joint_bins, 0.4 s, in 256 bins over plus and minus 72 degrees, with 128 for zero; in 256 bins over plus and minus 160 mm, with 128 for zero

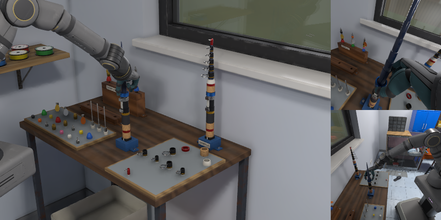R joints 19 34 -7 96 73 26 -51, 592 -137 209, 20 41 -89, 91 -41 1, 24, tips 13 14 104, 13 64 106, 5 36 62. Torso joints 564. Base. Camera -677 -905 748, 83 41 -38, 43 -90 -2

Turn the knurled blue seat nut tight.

138 168 131 57 99 195 115 76 128 128 128 128 128 128 128 128 128 128 128 128 128
